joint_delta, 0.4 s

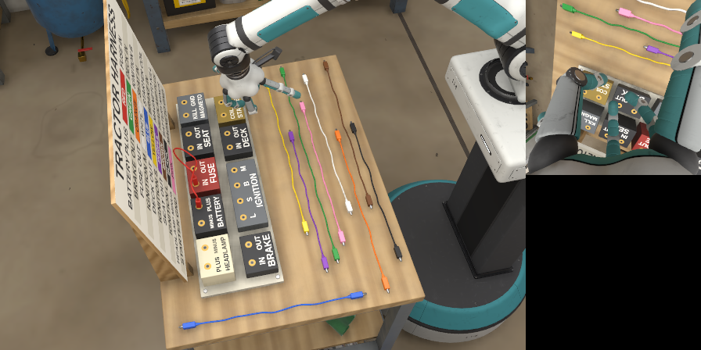R joints 9 44 78 -17 67 -55, 644 -165 137, -19 -25 -95, 57 77 -31, 40, tips 0 -28 147, 113 -37 129, 16 23 147, -17 23 147, -113 -37 129. Torso joints 745. Base. Camera 732 747 1171, -6 -55 -84, -98 18 -5

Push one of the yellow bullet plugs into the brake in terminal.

R517494577363434448499t500500500i500500500m500500500r500500500l501500500
